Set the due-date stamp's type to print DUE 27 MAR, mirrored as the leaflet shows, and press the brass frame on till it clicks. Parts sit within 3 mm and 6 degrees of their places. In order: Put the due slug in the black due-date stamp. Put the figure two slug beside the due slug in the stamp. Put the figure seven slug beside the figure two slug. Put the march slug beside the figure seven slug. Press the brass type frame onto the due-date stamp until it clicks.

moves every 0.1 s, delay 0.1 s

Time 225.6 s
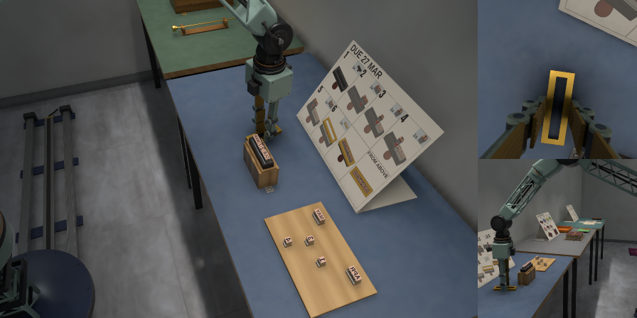C547 R519695466500600500554500416037e440529434

hold
R500494500500499500500
R500486500500496500500
R500472499500489500500
R500460498500482500500
R499447495500475500500
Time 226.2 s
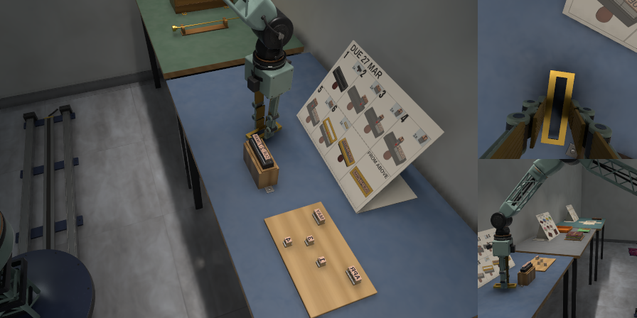C547 R519687466500600500563500422037e437522432

R498441490500470501500
R497443478499468501500
R496450465499467501500
R494467451499466501500
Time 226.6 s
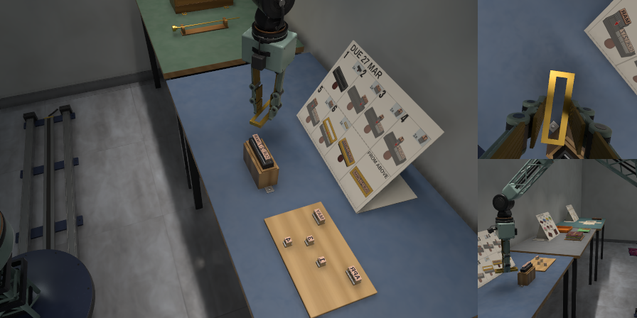C547 R518664460502600500590499456037e428506424

R492484442499466502500
R492502441499467502500
R494513448499468502500
R495519463498472501500
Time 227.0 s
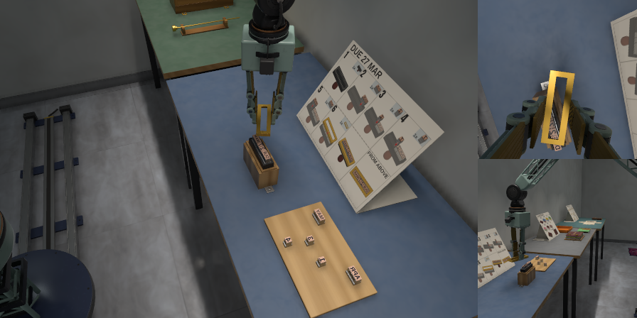C547 R515659437501600501600499504037e427500410

R497520477498478500500
R498514490498486500500
R500508497499493500500
R500503500
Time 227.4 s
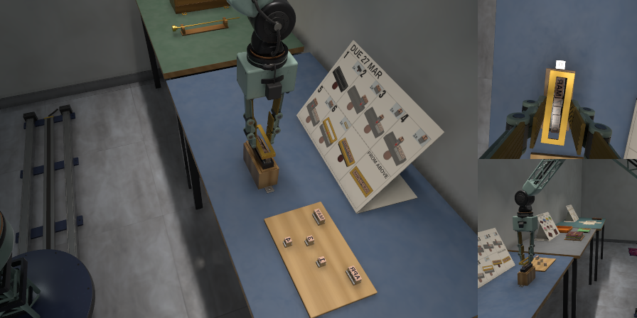C547 R514666428500600500595500532037e430502408

hold
R500500500
hold
hold
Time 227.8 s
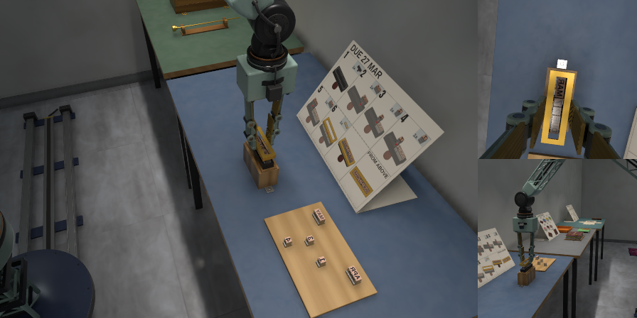C547 R514667428500600500594500533037e430502408

R500502500
R500504500
R500506500
R500506500
R500506500
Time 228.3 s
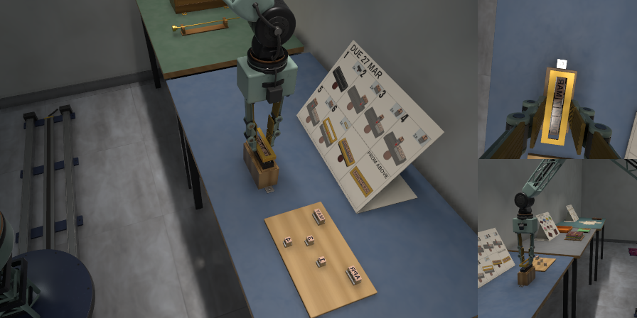C547 R514669428500600500594500533037e431503408

R499506500
R499505500
R500505500
R500505500
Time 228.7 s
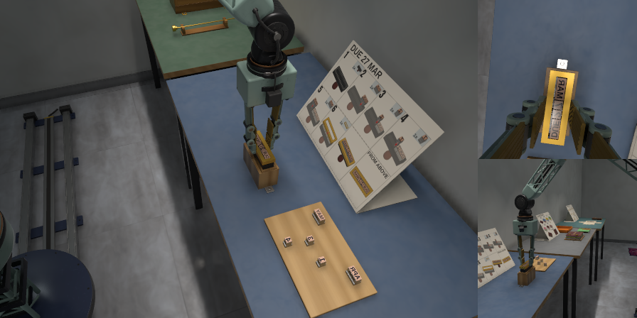C547 R514671428500600500594500533037e432505409

R500505500
R500504500
R500504500
R500503500500500500500
